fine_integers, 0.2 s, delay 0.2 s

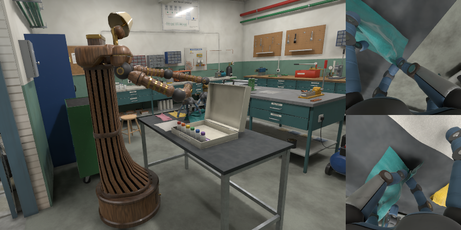R 651 90 69, 0 0 -100, -10 100 0, 0, tips 0 -1 177, 115 0 177, 0 19 174, -116 0 177. L 844 162 96, 0 0 -100, -13 99 0, 0, tips 0 -8 175, 116 0 177, 0 -26 175, -124 0 174. Base. Camera 203 -1811 590, 14 96 -26, 99 -16 -5
65112,8979,6946,-1541,31375,17,1,0,-57,17676,11493,-15,17675,-3,1905,17395,-11593,19,17686,84435,16158,9650,-2100,31314,49,0,0,-839,17454,11615,44,17682,-43,-2604,17502,-12392,-29,17424,0,0,0

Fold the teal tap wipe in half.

65231,8547,10653,-1536,31396,-19,0,0,1608,16488,11561,-15,17693,-6,1,16319,-11582,19,17695,84466,16222,12064,-2099,31335,66,0,0,-1948,16702,11672,42,17617,-26,-697,16429,-12914,-28,17068,3,-8,1
